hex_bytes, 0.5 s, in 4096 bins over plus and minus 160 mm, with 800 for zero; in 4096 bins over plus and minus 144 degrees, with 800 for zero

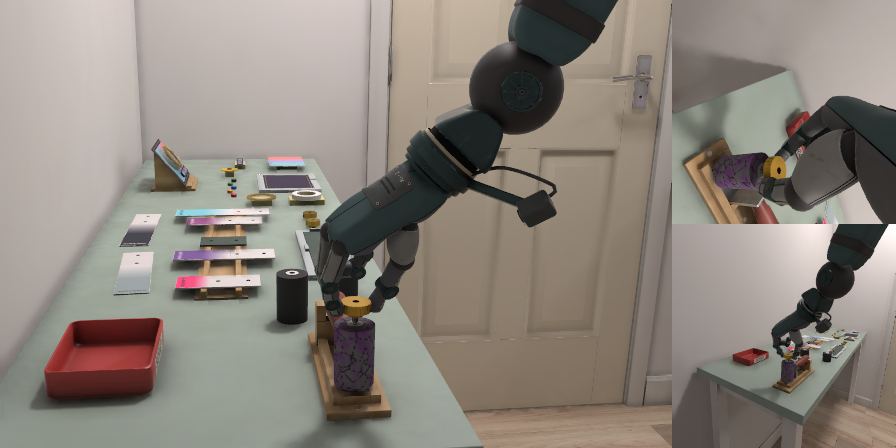R 21 245 646, -13 93 35, -94 0 -35, 11, tips 16 27 124, 16 63 125, 6 44 70. Base. Camera 1147, 0 26 97, 100 -1 0

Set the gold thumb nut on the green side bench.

7D380278E800800800FFF8008008008008008008018027D4800800800
